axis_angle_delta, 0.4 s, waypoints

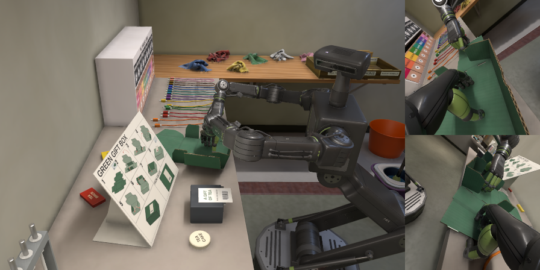R 522 -246 -1, 1 9 -100, 6 99 9, 30, tips 16 16 107, 16 78 107, 6 44 74, -10 40 66, -21 39 60. L 505 -5 17, 1 0 -100, -28 96 -1, 69, tips 16 -4 124, 21 -87 125, 4 -89 125, -13 -89 121, -27 -91 108. Base. Camera 294 1264 804, 17 -86 -49, -98 -21 2

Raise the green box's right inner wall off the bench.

right position: -0.1 0.9 -0.7; rotation: 0.81 0.55 0.19 0.9; gripper: 3.1; thumb: 0.1 -0.1 0.0; index: 0.0 -0.1 0.1; middle: 0.0 0.0 0.0; ring: 0.0 0.0 -0.1; little: 0.1 0.0 0.0
left position: -0.1 0.2 -1.2; rotation: 0.91 0.41 0.03 1.0; gripper: 6.8; thumb: -0.1 -0.2 0.0; index: 0.0 -0.1 0.1; middle: 0.0 0.0 0.0; ring: 0.0 0.0 0.0; little: 0.0 0.0 0.0
base: 0.0 0.0 0.1
